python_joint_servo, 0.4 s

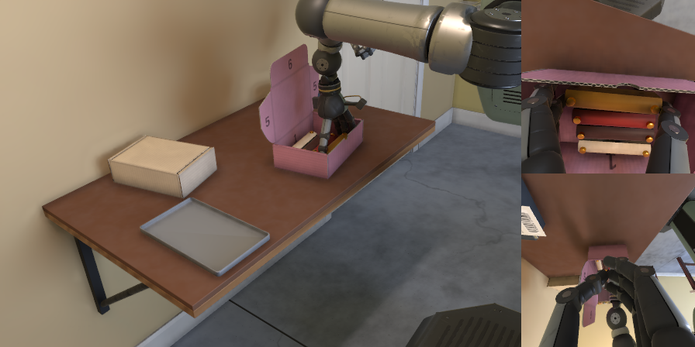R joints 110 49 -116 73 -70 49 -67, 597 -291 213, -6 57 -82, -99 -12 -1, 0, tips 0 -8 145, 23 2 146, 0 6 148, -23 2 146. L joints 97 0 -116 75 -67 18 82, 530 -25 39, -9 -1 -100, -11 99 0, 126, tips 0 83 141, 23 -79 144, 0 -65 147, -23 -79 144. Torso joints 657. Base. Camera -146 1100 695, 57 -66 -49, -79 -61 -8
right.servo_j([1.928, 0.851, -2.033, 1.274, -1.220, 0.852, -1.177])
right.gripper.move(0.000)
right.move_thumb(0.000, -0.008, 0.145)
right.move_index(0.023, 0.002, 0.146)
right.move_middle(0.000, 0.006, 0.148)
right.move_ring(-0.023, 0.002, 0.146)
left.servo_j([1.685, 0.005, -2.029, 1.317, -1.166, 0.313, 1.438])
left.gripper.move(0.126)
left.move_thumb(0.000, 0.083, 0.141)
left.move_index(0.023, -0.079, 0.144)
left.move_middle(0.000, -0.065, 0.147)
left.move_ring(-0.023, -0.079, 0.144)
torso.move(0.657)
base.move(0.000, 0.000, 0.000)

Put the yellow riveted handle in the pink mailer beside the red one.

right.servo_j([1.928, 0.850, -2.033, 1.272, -1.220, 0.853, -1.177])
right.move_thumb(0.000, -0.006, 0.144)
right.move_middle(0.000, 0.002, 0.146)
left.servo_j([1.666, -0.007, -2.043, 1.277, -1.155, 0.314, 1.416])
left.gripper.move(0.115)
left.move_thumb(0.000, 0.079, 0.143)
left.move_index(0.023, -0.079, 0.145)
left.move_middle(0.000, -0.055, 0.148)
left.move_ring(-0.023, -0.079, 0.145)
